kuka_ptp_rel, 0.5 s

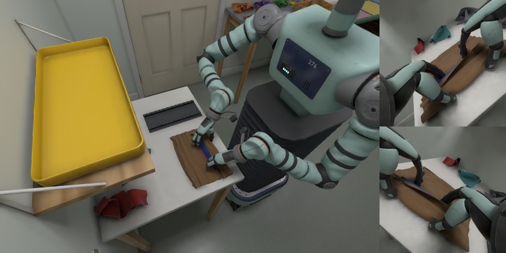R joints 44 36 -62 119 41 -88 109, 419 -23 15, -2 27 -96, 100 9 0, 54, tips 13 8 105, 18 72 106, 4 77 105. L joints 12 14 -26 122 36 -94 65, 415 74 14, -1 -28 -96, -100 8 -2, 50, tips 13 -10 105, 17 -71 106, 4 -74 105. Torso joints 228. Base. Camera 673 336 709, -26 -53 -80, -91 40 3

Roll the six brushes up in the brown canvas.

R: PTP_REL {A1 0.52, A2 0.01, A3 0.32, A4 -0.51, A5 1.61, A6 -0.02, A7 -0.40}
R: GRIP(46.4)
R: SET_thumb({thumb_x 0.1, thumb_y 2.1, thumb_z -0.5})
R: SET_index({index_x 0.0, index_y -1.3, index_z 0.0})
R: SET_middle({middle_x 0.1, middle_y -2.1, middle_z -0.5})
L: PTP_REL {A1 0.68, A2 -0.10, A3 0.51, A4 -0.32, A5 1.68, A6 -1.22, A7 -0.05}
L: GRIP(39.0)
L: SET_thumb({thumb_x -0.3, thumb_y -5.4, thumb_z -1.2})
L: SET_index({index_x 0.0, index_y 4.3, index_z -0.9})
L: SET_middle({middle_x -0.3, middle_y 4.9, middle_z -0.2})
